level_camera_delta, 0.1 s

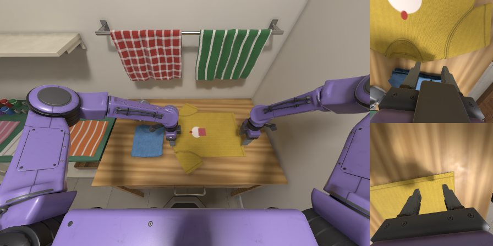R 328 629 344, 0 100 0, 1 0 -100, 55. L -67 629 338, 0 100 -1, 1 -1 -100, 54. Base. Head 0 54. Camera 1507, 0 81 58, 100 0 0

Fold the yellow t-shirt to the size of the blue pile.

R506533500500500500500 L511534500501500500500 B500500500 E501500
